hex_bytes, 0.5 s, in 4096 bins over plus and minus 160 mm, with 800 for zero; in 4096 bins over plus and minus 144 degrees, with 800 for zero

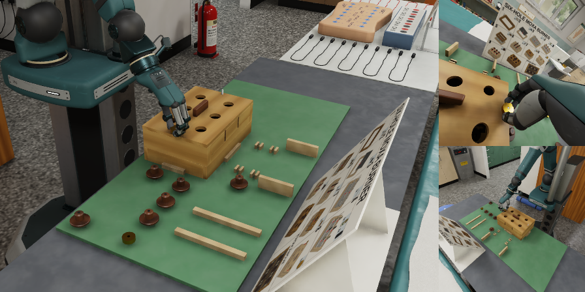R -83 544 946, 11 99 8, 61 0 -79, 16, tips 13 32 123, 24 63 125, 6 63 125. Base. Camera 664, 2 53 85, 100 -3 0

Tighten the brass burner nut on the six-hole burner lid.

7F18007FC7CD89F8BCFD58087F2801800800800800800800800800800
